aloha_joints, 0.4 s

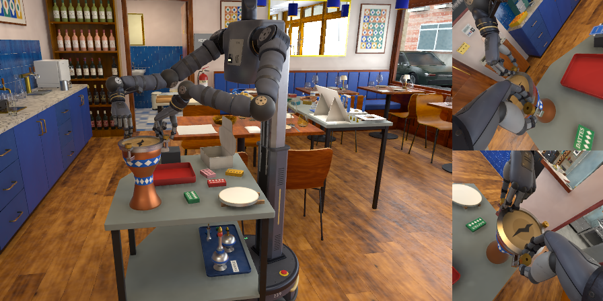R joints 55 9 -43 50 73 -77 -69, 620 -43 295, 0 0 -100, 0 100 0, 19, tips 16 30 124, 23 64 125, 5 63 125, -10 42 56, -22 42 51. L joints 33 35 -52 110 40 -65 12, 485 77 295, 0 1 -100, -71 70 1, 29, tips 15 -25 124, 24 -69 125, 6 -69 125, -10 -40 61, -21 -39 56. Torso joints 929. Base. Camera 921 1419 666, -45 -84 -30, -88 47 0
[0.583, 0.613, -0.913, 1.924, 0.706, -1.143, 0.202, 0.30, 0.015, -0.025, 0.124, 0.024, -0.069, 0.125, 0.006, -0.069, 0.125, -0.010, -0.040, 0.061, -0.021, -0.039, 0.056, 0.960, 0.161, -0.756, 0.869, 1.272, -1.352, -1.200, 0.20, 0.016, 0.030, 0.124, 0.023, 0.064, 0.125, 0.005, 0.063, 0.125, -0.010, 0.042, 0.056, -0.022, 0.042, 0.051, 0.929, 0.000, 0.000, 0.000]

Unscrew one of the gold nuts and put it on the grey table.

[0.803, 0.597, -1.023, 1.620, 1.419, -1.187, -0.840, 0.29, 0.015, -0.026, 0.124, 0.023, -0.067, 0.125, 0.006, -0.067, 0.125, -0.010, -0.040, 0.067, -0.021, -0.039, 0.059, 0.960, 0.161, -0.756, 0.869, 1.272, -1.353, -1.200, 0.05, 0.018, 0.047, 0.119, 0.022, 0.054, 0.122, 0.006, 0.056, 0.122, -0.011, 0.043, 0.056, -0.021, 0.041, 0.052, 0.929, 0.000, 0.000, 0.000]
